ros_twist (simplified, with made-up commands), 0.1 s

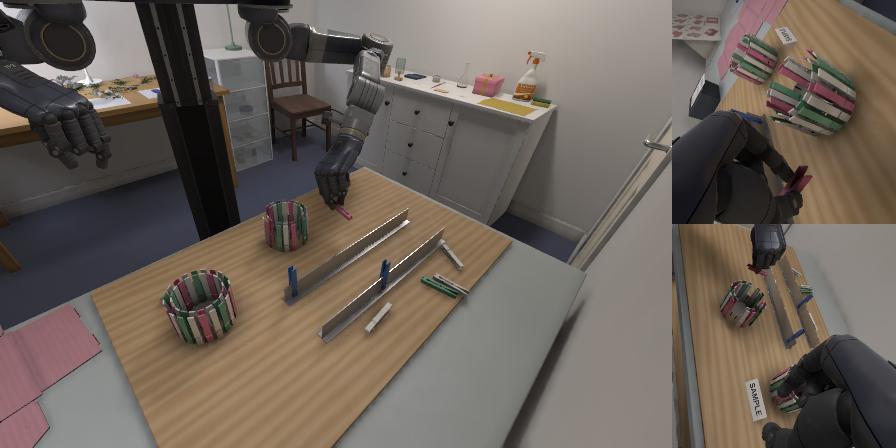R 404 -168 250, 0 0 -100, 36 93 0, 14, tips 15 26 124, 15 68 125, 7 44 74, -10 41 66, -21 39 59. L 429 243 88, 27 6 -96, -35 94 -4, 2, tips 14 -34 124, 16 -58 126, 6 -44 67, -10 -41 60, -22 -40 54. Base. Camera 942 -14 473, -70 36 -61, 42 90 4

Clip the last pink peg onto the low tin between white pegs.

right_twist: {linear: {x: 0.000, y: 0.000, z: 0.000}, angular: {x: 0.00, y: 0.00, z: 0.00}}
right_gripper: {position: 0.015}
right_thumb: {thumb_x: 0.000, thumb_y: 0.000, thumb_z: 0.000}
right_index: {index_x: 0.000, index_y: 0.000, index_z: 0.000}
right_middle: {middle_x: 0.000, middle_y: 0.000, middle_z: 0.000}
right_ring: {ring_x: 0.000, ring_y: 0.000, ring_z: 0.000}
right_little: {little_x: 0.000, little_y: 0.000, little_z: 0.000}
left_twist: {linear: {x: -0.019, y: -0.015, z: 0.001}, angular: {x: -0.27, y: 0.66, z: 0.23}}
left_gripper: {position: 0.000}
left_thumb: {thumb_x: 0.000, thumb_y: 0.000, thumb_z: 0.000}
left_index: {index_x: 0.000, index_y: 0.000, index_z: 0.000}
left_middle: {middle_x: 0.000, middle_y: 0.000, middle_z: 0.000}
left_ring: {ring_x: 0.000, ring_y: 0.000, ring_z: 0.000}
left_little: {little_x: 0.000, little_y: 0.000, little_z: 0.000}
cmd_vel: {linear: {x: 0.000, y: 0.000}, angular: {z: 0.00}}
